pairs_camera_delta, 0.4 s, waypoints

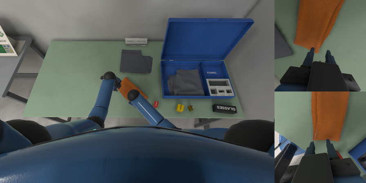R -5 80 937, 7 25 97, 53 -83 18, 40. L -156 -32 984, 7 25 97, -54 82 -17, 40. Base. Head 0 66. Camera 967, 0 -41 -91

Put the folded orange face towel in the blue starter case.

R: position x=+37 y=-20 z=+12 rotation rx=-7.8 ry=-10.6 rz=-21.3 | L: position x=+49 y=+47 z=-21 rotation rx=-7.9 ry=-10.1 rz=-21.1 | base forward=+0 left=+0 turn_left=+0.0 | head pan=+0.1 tilt=-0.1
